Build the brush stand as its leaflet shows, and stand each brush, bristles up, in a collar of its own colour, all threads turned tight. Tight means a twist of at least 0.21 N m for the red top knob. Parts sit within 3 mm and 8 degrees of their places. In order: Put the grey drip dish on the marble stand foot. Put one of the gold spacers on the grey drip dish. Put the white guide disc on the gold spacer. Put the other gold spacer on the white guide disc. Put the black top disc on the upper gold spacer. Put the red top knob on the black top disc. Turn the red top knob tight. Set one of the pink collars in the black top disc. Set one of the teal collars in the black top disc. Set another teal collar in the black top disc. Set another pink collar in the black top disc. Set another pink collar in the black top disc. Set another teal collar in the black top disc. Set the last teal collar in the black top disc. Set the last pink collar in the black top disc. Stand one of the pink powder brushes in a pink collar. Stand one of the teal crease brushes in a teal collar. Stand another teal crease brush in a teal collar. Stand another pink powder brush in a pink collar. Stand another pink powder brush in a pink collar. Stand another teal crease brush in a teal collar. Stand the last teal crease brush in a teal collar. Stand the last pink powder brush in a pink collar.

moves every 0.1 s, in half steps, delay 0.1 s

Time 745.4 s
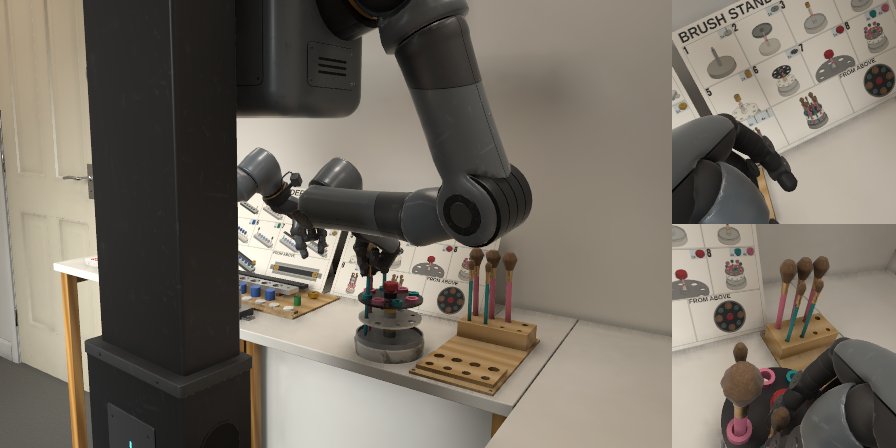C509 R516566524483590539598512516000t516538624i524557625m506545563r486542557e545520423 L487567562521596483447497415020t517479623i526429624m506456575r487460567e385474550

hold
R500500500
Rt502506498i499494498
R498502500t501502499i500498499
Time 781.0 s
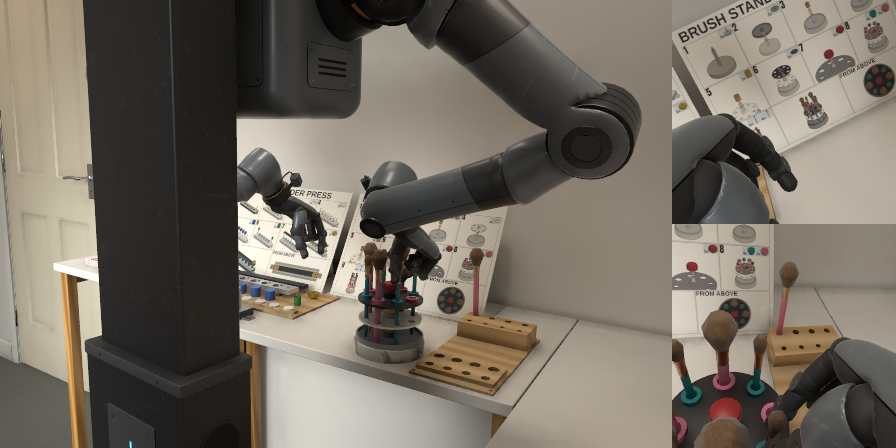C509 R531567513472590532590514541000t517535624i524556625m506545563r486543556e575497418 L487567562521596483447497415020t517479623i526429624m506456575r487460567e385474550

R500500498t500497500i500503500
R508498490t500494500i500507500m500499503r500499503e508486493
R521496480t500495500m500499507r500499505e514476483
R538494484m500498507r500499505e517470477
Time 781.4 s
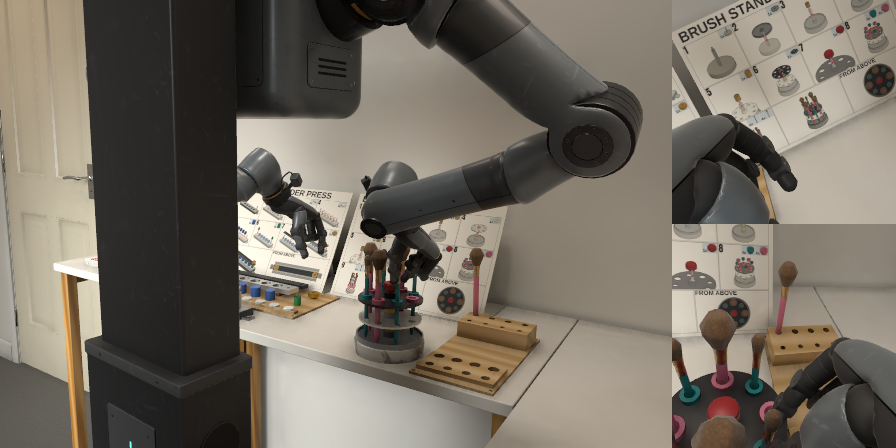C509 R531567513472590532590514541002t516533624i525559625m506545564r486543556e575496417 L487567562521596483447497415020t517479623i526429624m506456575r487460567e385474550

R552496495502500500500t500499500i500501500m500500506r500499506e518468481
R564500524504500501500t500497500i500503500m500501505r500499505e517472497
R575508551506498501500r500499504e515480516
R578510564506498501500e513486525
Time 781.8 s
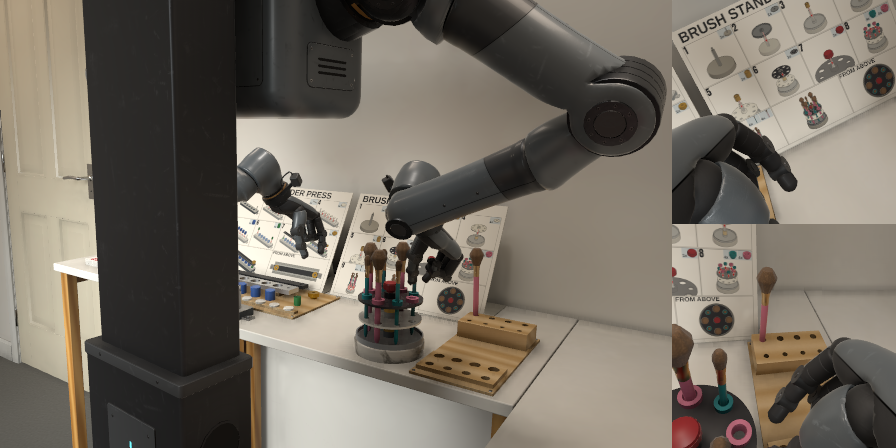C509 R540566511471590533590514541008t516529624i525564625m506543571r487541563e579490414 L487567561521596483447497415020t517479623i526429624m506456575r487460567e385474550

R580510566506498501500m500500501e510492529
R576510563506498501500r500500501e508494530
R577510561508500502500e507496532
R577508560508500502500
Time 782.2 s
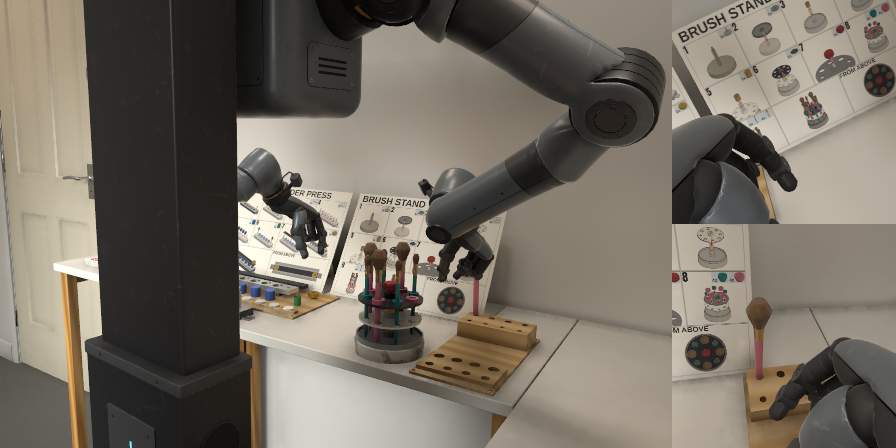C509 R559569526470588537589513544012t516526624i525567625m506544574r487540566e581488420 L487567562521596483447497415020t517479623i526429624m506456575r487460567e385474550

R577508561506498501500
R573508559506498501500
R566508553506500499500e498504538
R551506540504500499500e499500535
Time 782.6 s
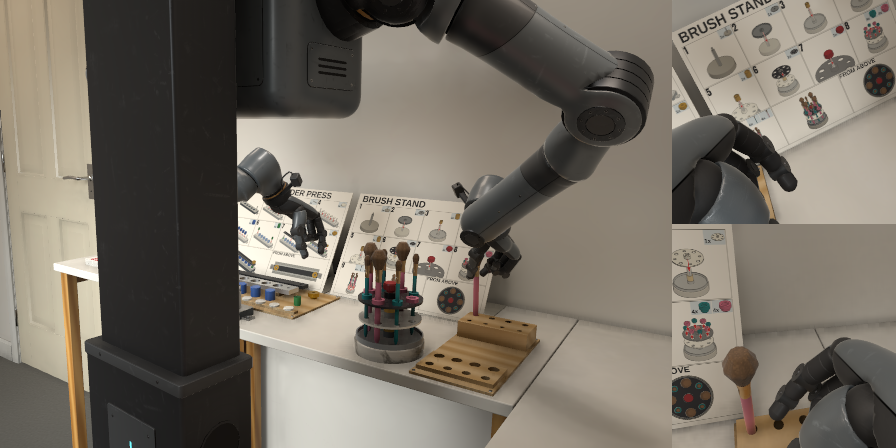C509 R574570538468586540588512545013t516526624i525567625m506544575r487540567e582488428 L487567562521596483447497415020t517479623i526429624m506456575r487460567e385474550

R533504528
R516502512
hold
hold
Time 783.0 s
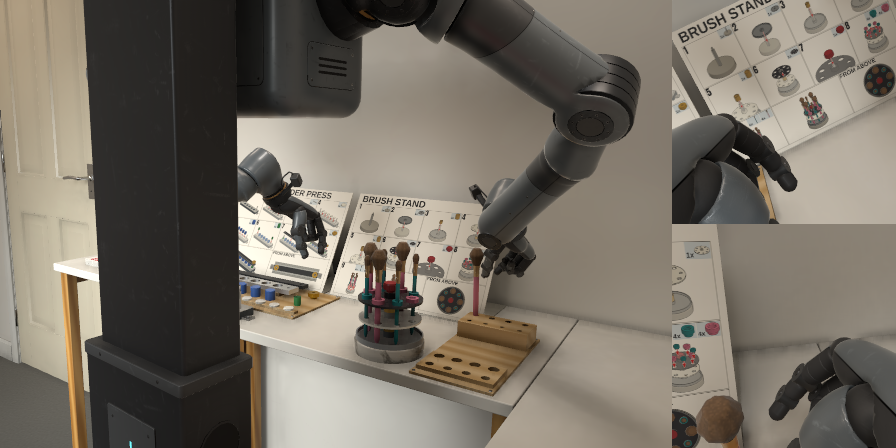C509 R584571547468585542588511546013t516526624i525567625m506544575r487540567e582488434 L487567562521596483447497415020t517479623i526429624m506456575r487460567e385474550

R498500500
R498500502
R488504508500500498500
R479506514501500496500
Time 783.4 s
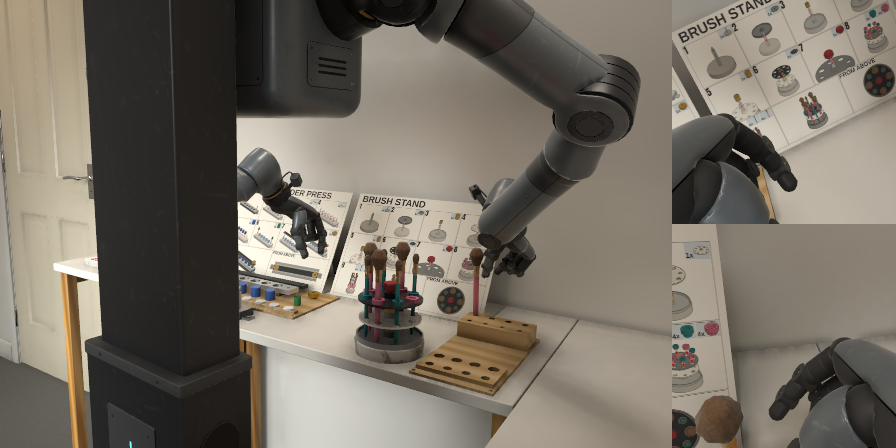C509 R584571547468585542588511546013t516526624i525567625m506544575r487540567e582488434 L487567562521596483447497415020t517479623i526429624m506456575r487460567e385474550

R473506519499500496500
R475502519499500496500t501503500i500496500
R479502520t500506500i499494500
R484502517i499494500
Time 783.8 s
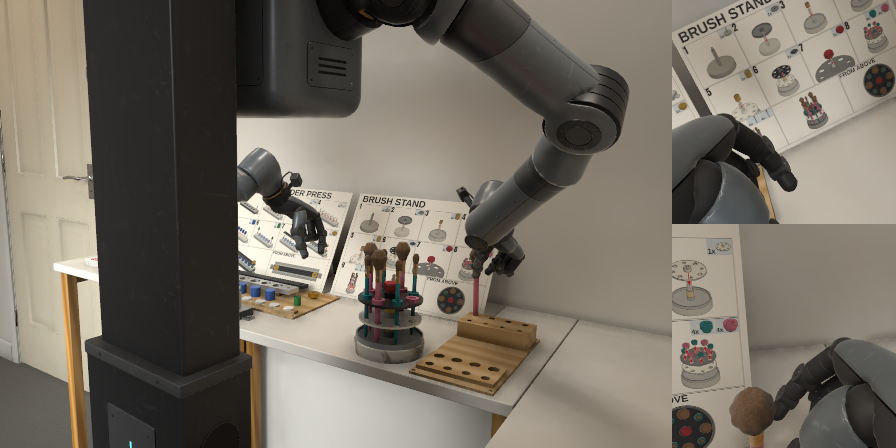C509 R579573550471586542588508546012t516526624i525566625m506544575r487540567e580491437 L487567562521596483447497415020t517479623i526429624m506456575r487460567e385474550

Rt500505500i499494500
R498498502t500505500i499494500
Rt500505500i499493500
Rt501501500i500497499
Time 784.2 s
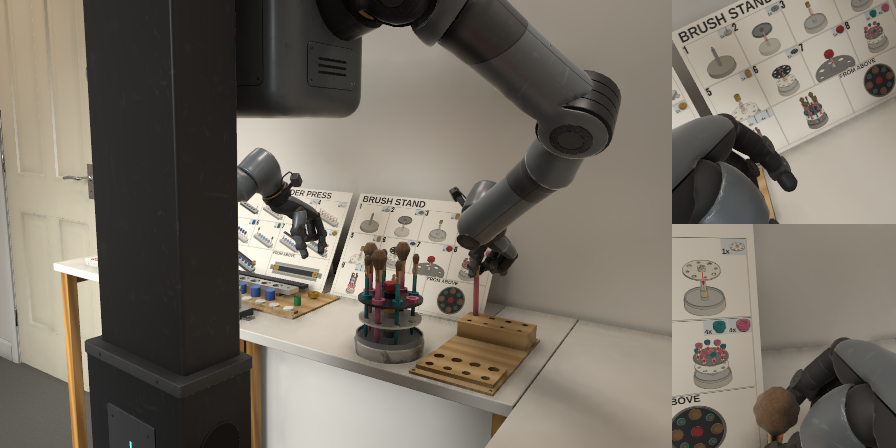C509 R577573553471586542589508546002t516533624i525559626m506544575r487540567e579492439 L487567562521596483447497415020t517479623i526429624m506456575r487460567e385474550

Rt501505498i499493497m500500499r500500499
Rt502508497i500491496m500500497r500500497
Rt501509497i499492497
Rt501510497i499491497m500500497r500500497
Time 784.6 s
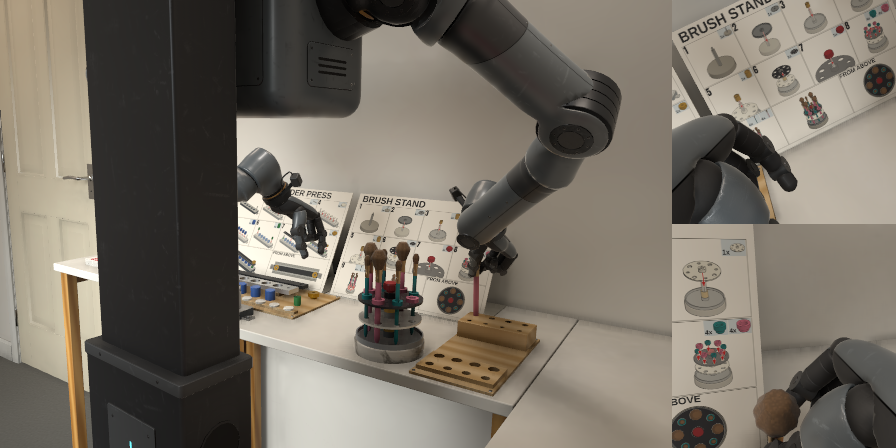C509 R577573553471586542589508546001t516533624i524557625m506544573r487540566e579492439 L487567562521596483447497415020t517479623i526429624m506456575r487460567e385474550

R500498500m500500497r500500497
R500484500t502509498m500500497r500500497
R502464498502500502500e517476496
R503448495501500504500t503508498m500500497r500500497e525462489
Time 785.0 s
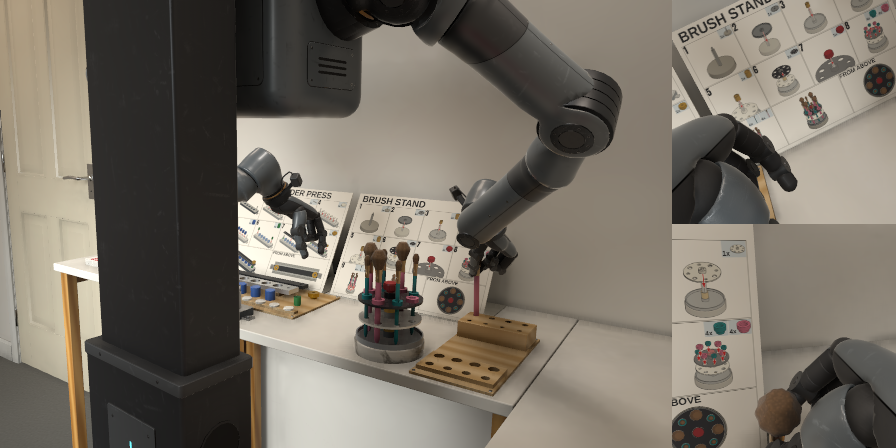C509 R577571553471586542589508546000t515534623i524557625m506544570r487540562e579492438 L487567562521596483447497415020t517479623i526429624m506456575r487460567e385474550

R499440487501496506500e527458481
R477444466499490504500e526458463
R454448445500484502500m500500497r500501498e523458448
R445448433500480500500e519456441
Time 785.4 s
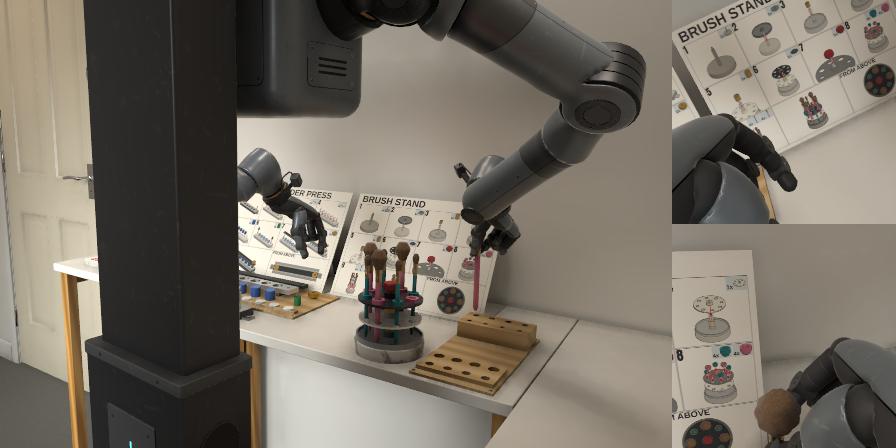C509 R575560549467585541587511549000t516534623i524557625m506544567r487540559e585483433 L487567562521596483447497415020t517479623i526429624m506456575r487460567e385474550

R443448431500478500500e515454440
R439450430500476500500m500501498r500501499e513450441
R441452432500476500500
R441454434500478502500
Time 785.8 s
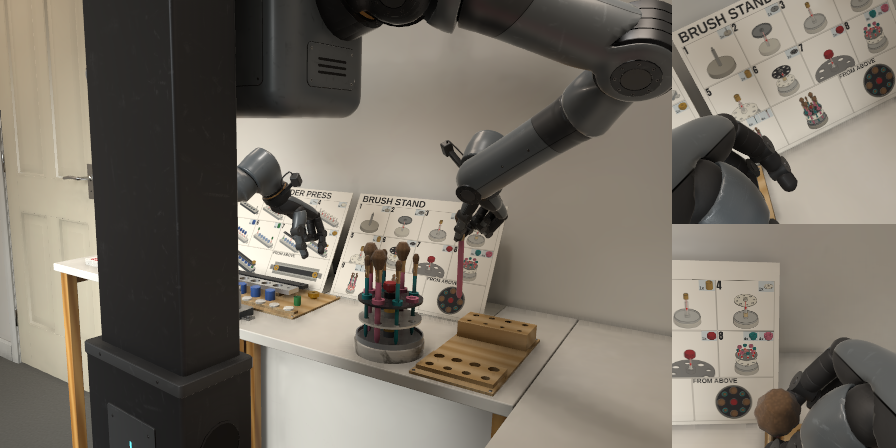C509 R563548534461585536578510561000t516534623i524557625m506544564r487542557e588473420 L487567562521596483447497415020t517479623i526429624m506456575r487460567e385474550

R435460439500478502500
R432478457500478502500
R432496473500480500500e501496496
R443506488500484500500e500510510
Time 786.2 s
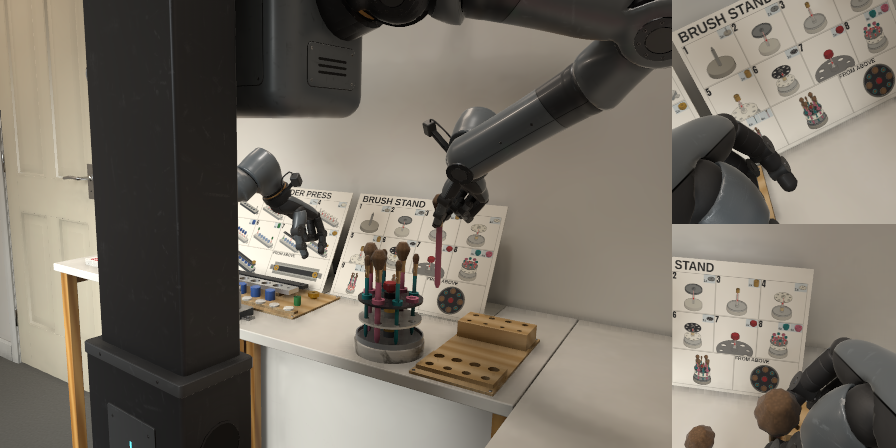C509 R549540521455585529567511573001t516534623i524557625m506545563r487542557e588466411 L487567562521596483447497415020t517479623i526429624m506456575r487460567e385474550

R459510499498490502500
R477508501
R494502501500498500500
hold
